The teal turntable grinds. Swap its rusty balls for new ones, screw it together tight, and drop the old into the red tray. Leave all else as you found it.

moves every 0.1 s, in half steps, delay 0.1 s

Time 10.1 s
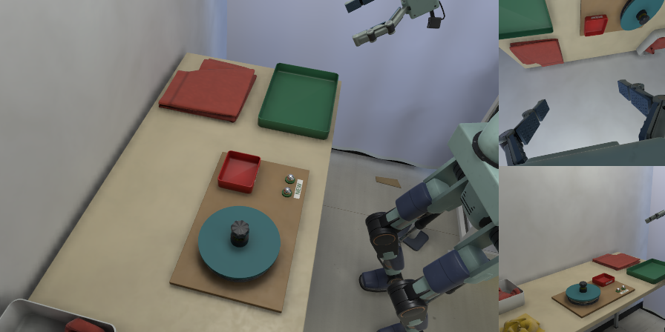C549 R567616466417555504495501400138e695548420

hold
Re505502506
Re511504517
Re517506523
Re517508523
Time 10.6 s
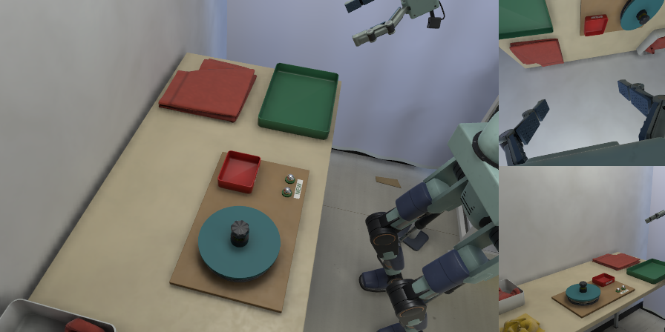C549 R567616466417555504495501400138e697549423

R500500500
hold
hold
hold
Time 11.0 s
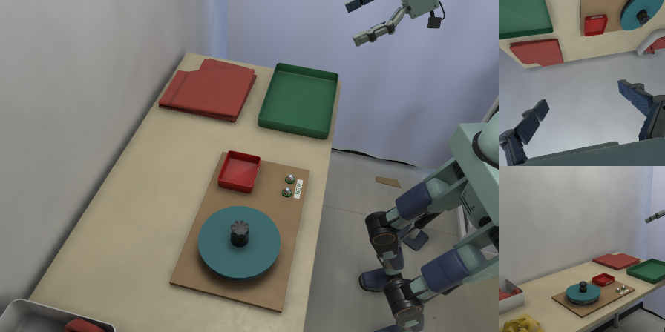C549 R567616466417555505495501400138e698549424

B506502500
B519506500
B534512500
B543515501
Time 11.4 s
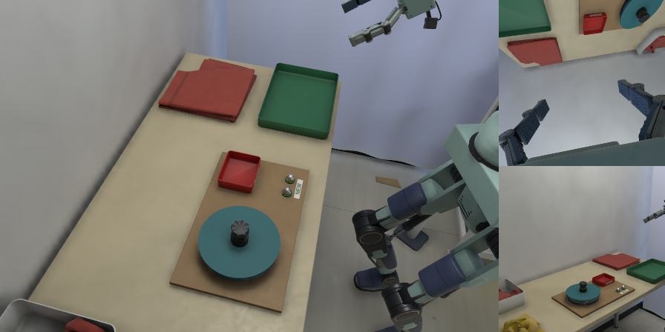C549 R560616463417555504495501400138e691550421

B542514501
B533511500
B519506500
hold
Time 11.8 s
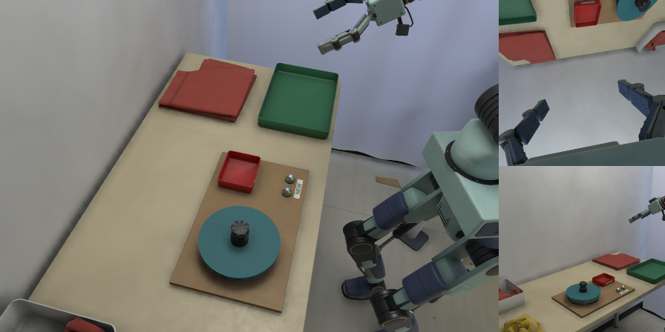C549 R544617456417556505495501400138e677549415

hold
hold
hold
R499500498
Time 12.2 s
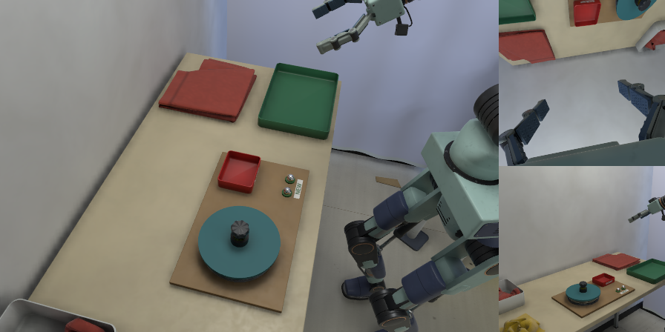C549 R545616456417555504495501400138e677549415

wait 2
R499502498500500500460
R495506494500500497460
R491514486500500494460
R482528473501498492460
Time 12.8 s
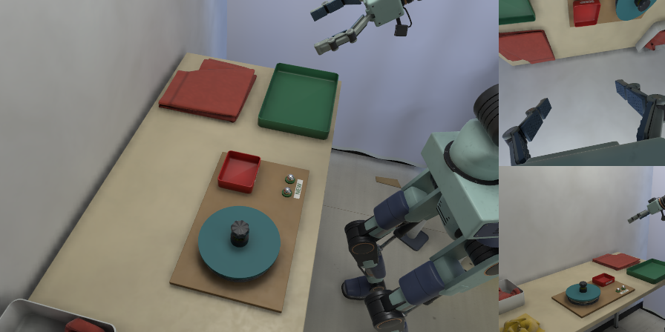C549 R545617455418556504495501400119e675549414

R475542461500498487460
R463552447499498483466
R457560437499498477500
R456562430501498476500
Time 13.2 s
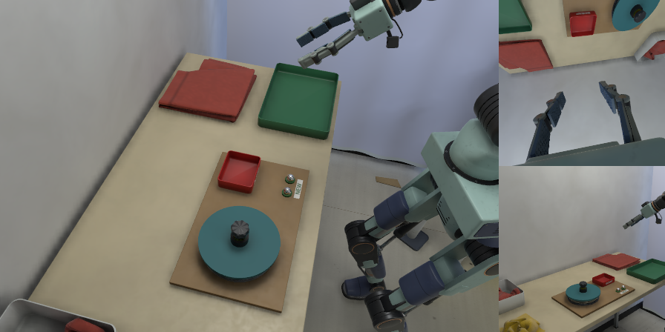C549 R538627446424565503497501400063e662545411

R457562424499496474500
R457558421499496474500
R457556421499496474500
R460554419498496473500
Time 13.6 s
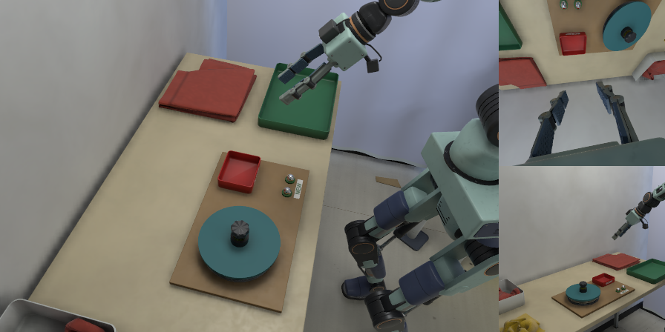C549 R529638431437578502499502400064e648543409

R463552422498498473500
R471540438499498480500
R482528457498498486500e450508482
R489520468499498490500e461508470
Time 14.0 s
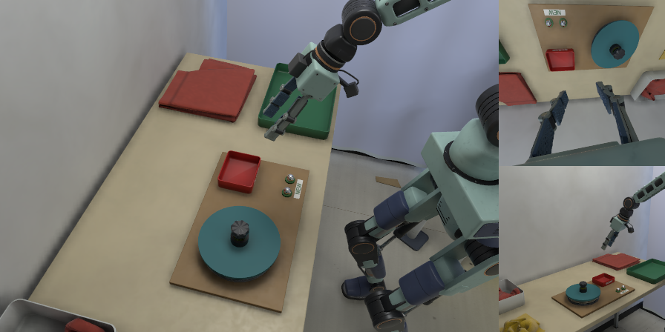C549 R521650415454589501501502400064e628545409

R486522465501498489500e460510465
R482524463501498489500e459512467
R478534453500498484500e443520457
R473550431499498477500e418534441
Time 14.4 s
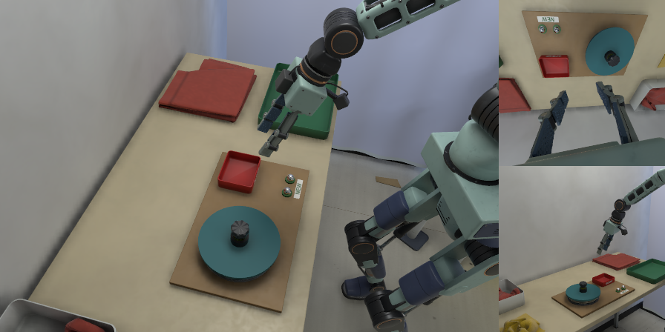C549 R518654409461592501502502400064e621547403

R467564421500498472500e407548427
R469566424500498472500e409560417
R472568427499496474500e415572415
R473570431501496476500e423580418
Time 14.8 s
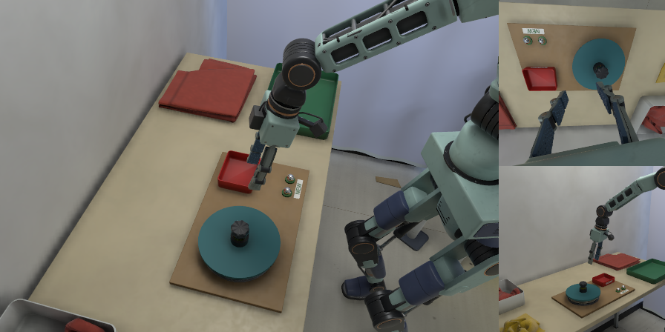C549 R511668391483598500504501400064e598561383

R475564440500496479500e433580431
R481554450499498483500e450566456
R490538467498500488500
R493524482498500494500
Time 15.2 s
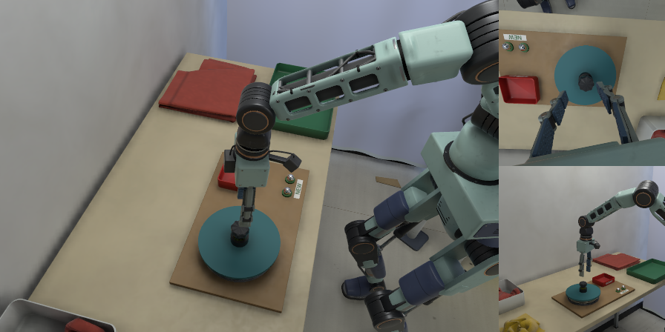C549 R506681379498600500507500400064e586576372

R495510491
hold
R502500499
hold
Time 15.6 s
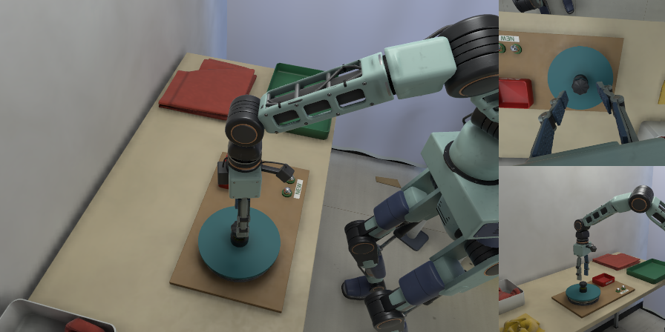C549 R505683377500600500507500400064e585577372

R500500500500500500492
R498504501
R498512504502500499500
R498522504
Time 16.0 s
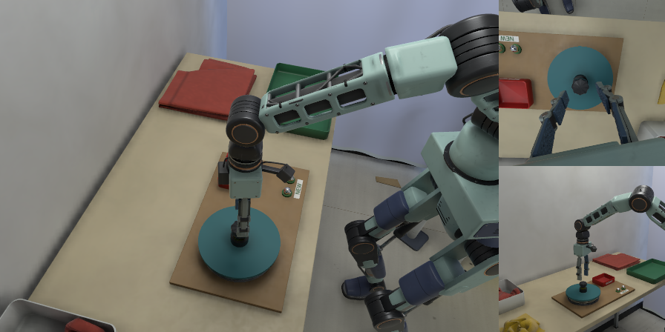C549 R505684377500600500507500400056e584578372

R497532505503500500500
R498534504
R500532500
R501526502
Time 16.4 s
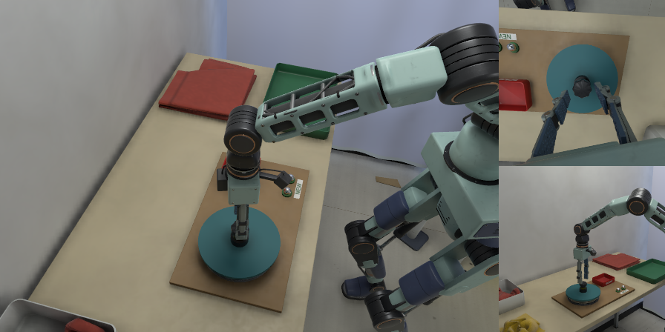C549 R505690378500600501507501400056e582581371

R501520502
R498510501
hold
R500500500
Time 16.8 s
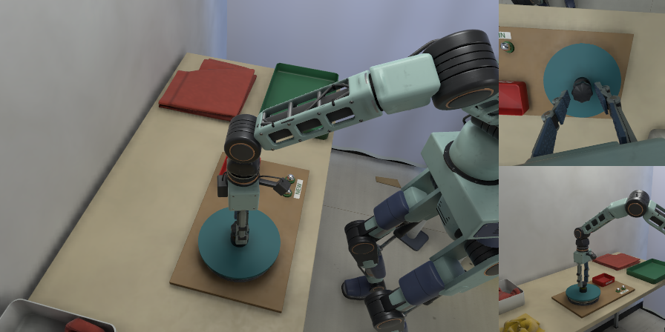C549 R505694378500600501507501400056e581582370

R500500500500500500472
hold
hold
hold
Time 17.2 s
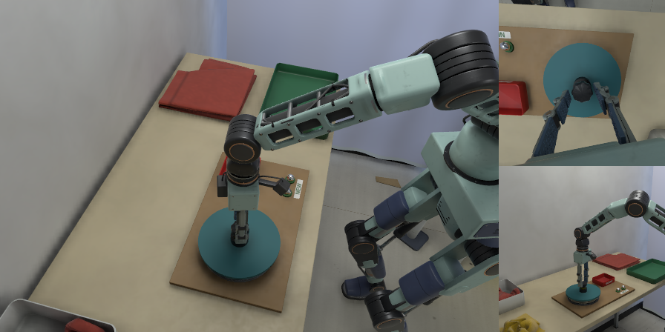C549 R505694378500600501507501400041e581582370

hold
hold
hold
hold
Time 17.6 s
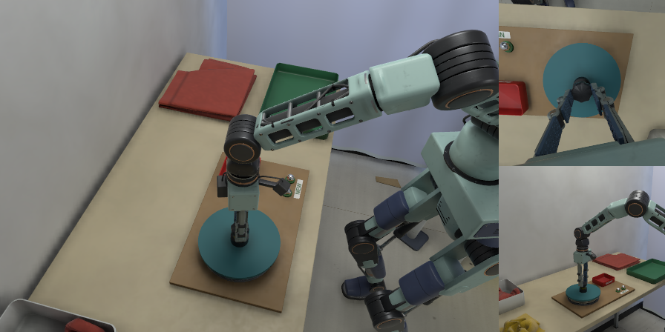C549 R505694378500600501507501400039e581582370

R501500502500454500500
R501500502500408500500
R501500502500392500500
R501500502500390500500
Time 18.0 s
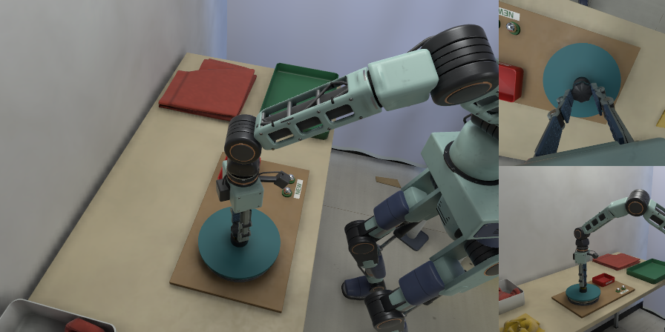C549 R505694378500600501548501412039e580580375

R501500502500390500500
R501498502499392498500
R500498500499390498500
R502498499497390500500
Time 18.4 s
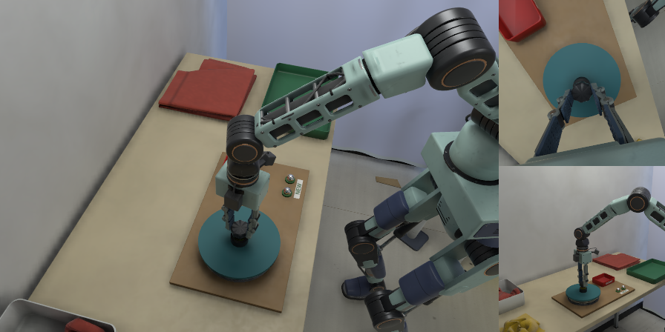C549 R505694378500600502597501476039e579578381

R502498499499392498500
R502498499499390498500
R502498499499392498500
R502498499499392498500
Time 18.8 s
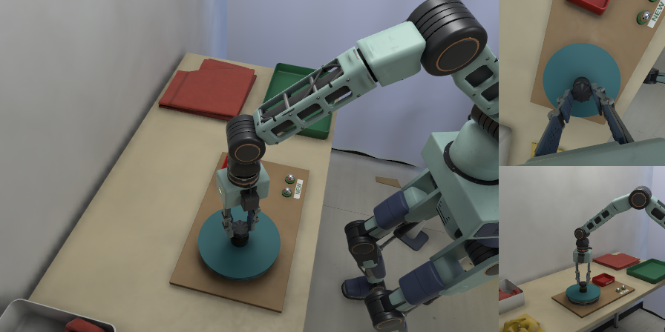C549 R505694378499600502583500555039e577577389

R502498499499390498500
R502498499499390498500
R502498499499392498500
R502498499499392498500
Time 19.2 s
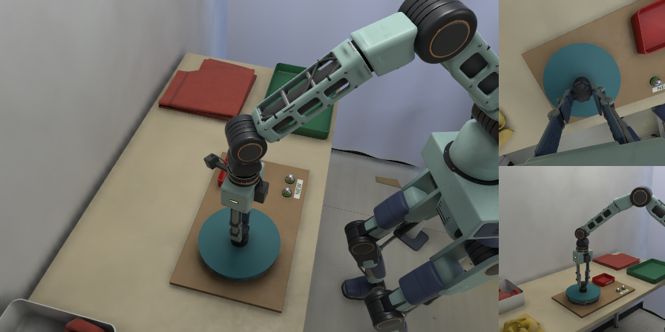C549 R504694378499600502516498599039e576577396

R502498496499390498500
R502498496499392498500
R502498496499392498500
R502498496499392498500
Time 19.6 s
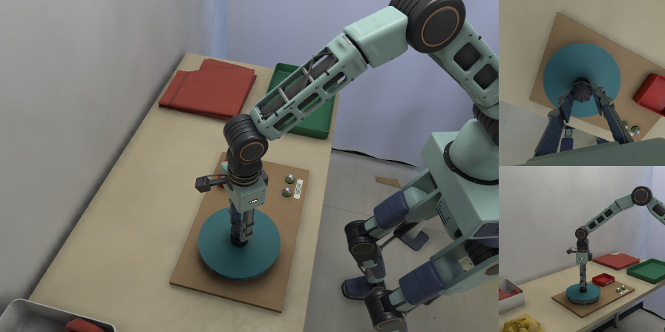C549 R504694378499600502439498579039e574577402

R502498496499390498500
R502498496499390498500
R503498495496392498500
R503498495496390498500
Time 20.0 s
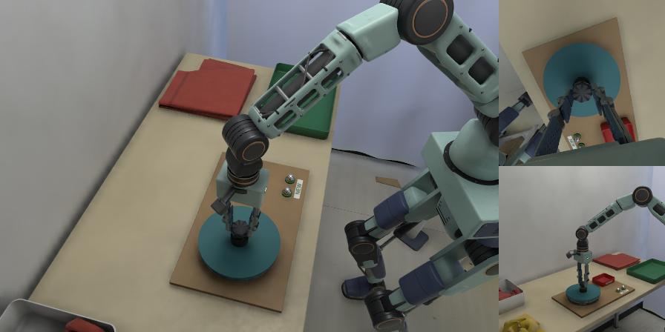C549 R504694378499600502400499509039e573579409

R503498495499392498500
R503498495499390498500
R503498495499392498500
R503496495497390500500
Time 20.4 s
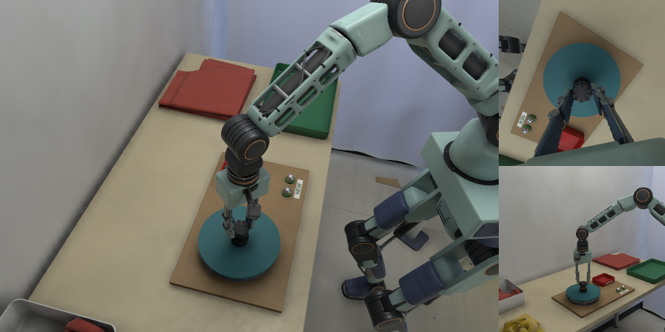C549 R504694379499600502426501433039e571582416

R505496493497390500500
R505496493497390500500
R505496493497392500500
R505496493496400498500
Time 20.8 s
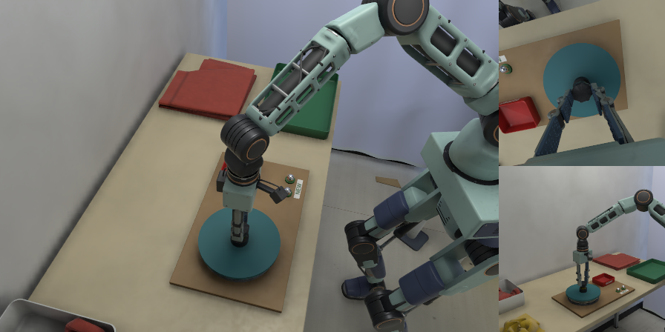C549 R504694378499600502498502400039e569586422

R505496493496436498500
R505496493496476498500
hold
hold
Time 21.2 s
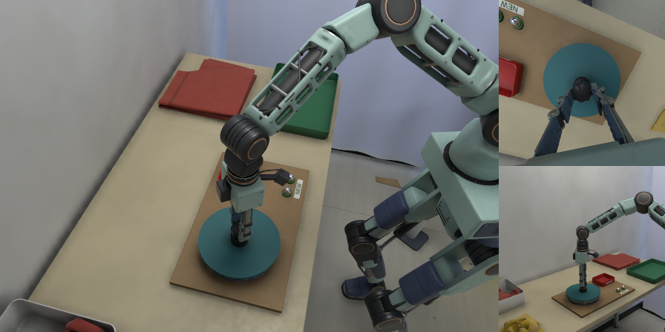C549 R504694378499600502537502407039e569588424

R505496493497502497513
hold
hold
R502500499
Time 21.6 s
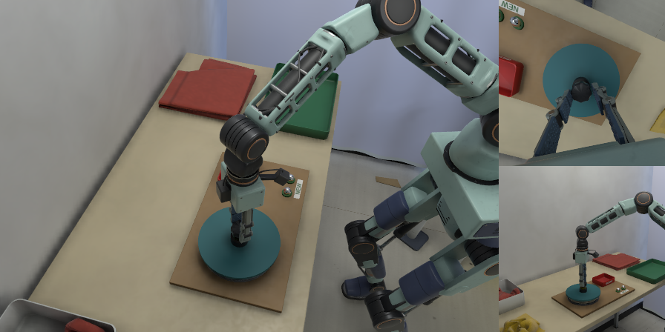C549 R504694378500600502537502407048e569588424

R498502501500508500500
R500502500500546500500e502496496
R502500499500588500500
R501500502502606499500
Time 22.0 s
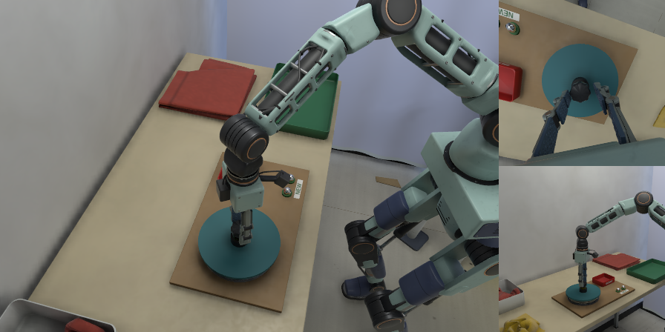C549 R505694377500600501513501401053e569586422

R500500500502606499500
R500500500502608499500
R500500500502608499500
R498500501502608499500
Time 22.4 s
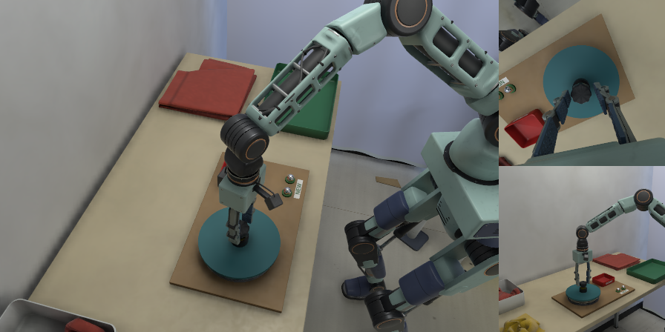C549 R505694378500600501437501422053e571582416

R498500501502608499500
R500500500502608499500
R500500500502608499500
R500500500502610499500
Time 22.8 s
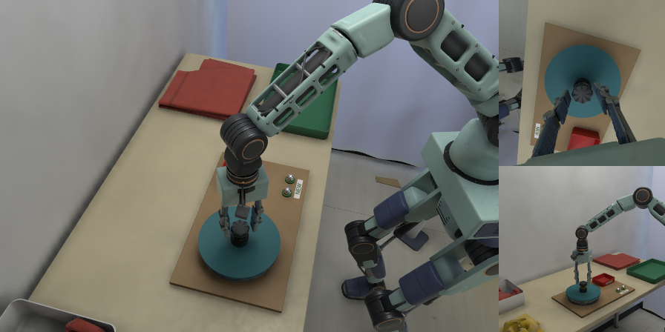C549 R505694378501600501400501494053e572580409

R500500500503608500500
R501500502503608500500
R500500500500608500500e506494476
R500500500500608500500
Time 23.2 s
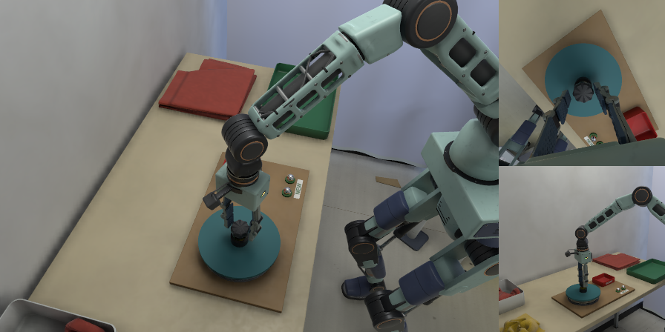C549 R505694378500600501427499569053e574578402

R500500500502608499500
R500500500502608499500
R498500501502608499500
R501500502502608499500
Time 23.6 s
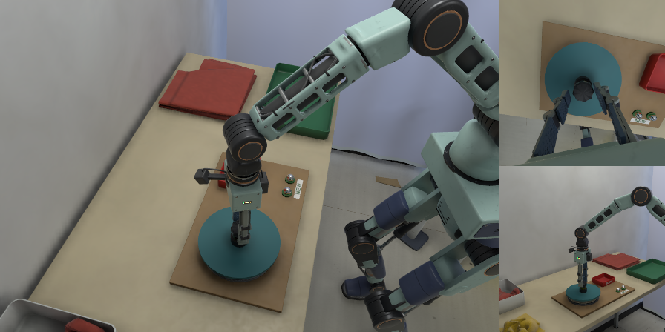C549 R505694378500600501501499600053e576577395

R500500500500608500500
R500500500500608500500
R500500500502608499500
R500502500502608499500
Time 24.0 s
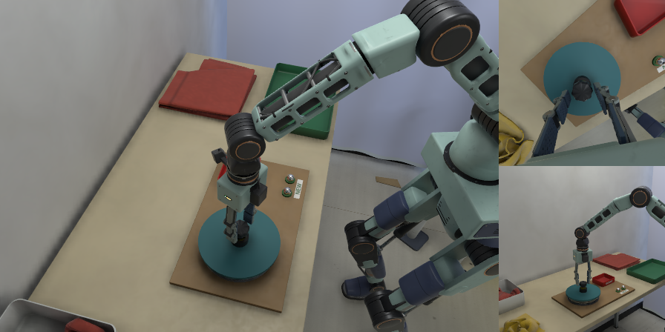C549 R505693378500600500574500567053e577577388

R500502500502608499500
R500500503502608499500
R498500501503608500500
R500500500503608500500
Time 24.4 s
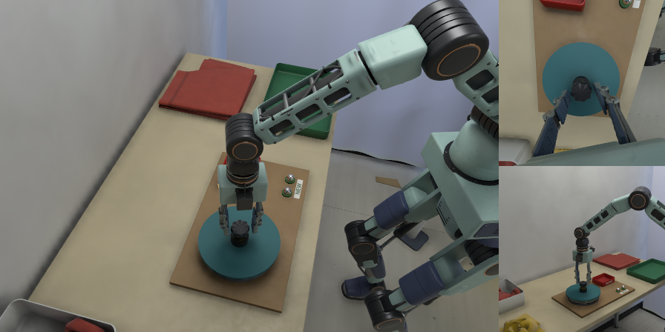C549 R505694378501600500600499502053e578578383

R500500500501608502500
R498500501500608500500
R498502501500608500500
R498502501502608499500
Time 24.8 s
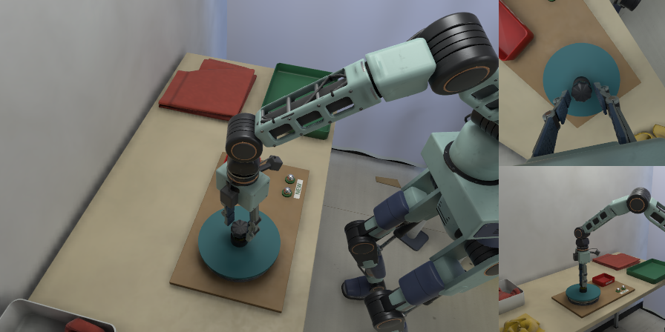C549 R505693378500600500569500428053e580580376

R500500500502600499500
R500500500501562502500
R500500500501522502500
hold
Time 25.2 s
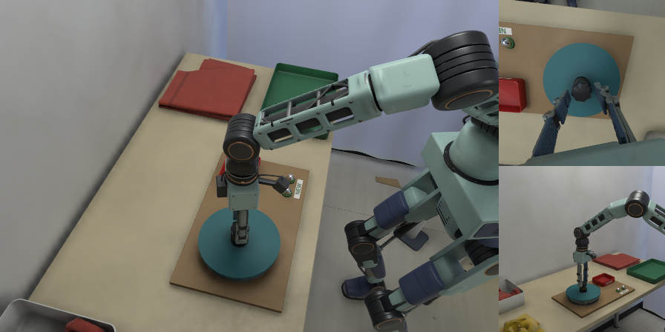C549 R505694378500600501507501400053e581582370

hold
R500500500500498500475
hold
hold
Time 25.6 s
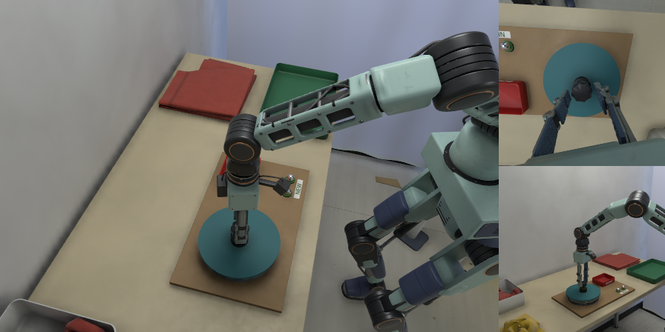C549 R505694378500600501507501400049e581582370

hold
hold
hold
R500500500500492500500
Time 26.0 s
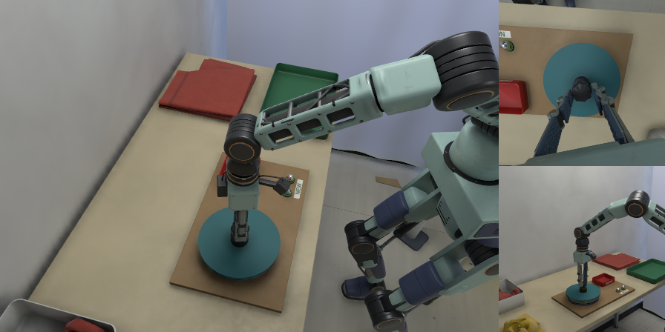C549 R505694378500600501507501400040e581582370

R500500500500454500500
R500500500500414500500
R500500500500396500500
R500500500499392498500
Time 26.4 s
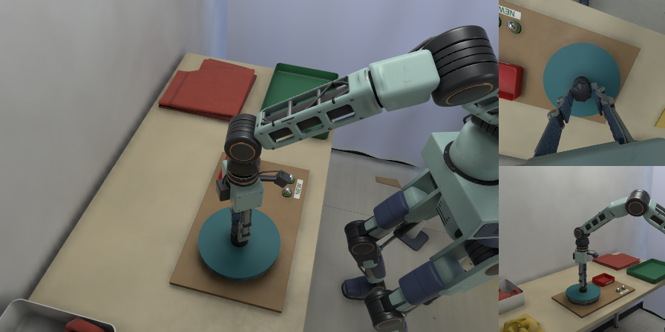C549 R505694378500600501549501413040e580580374

R500498500499392498500e491486539
R500498500499392498500
R500498500497394500500
R500498500497394500500
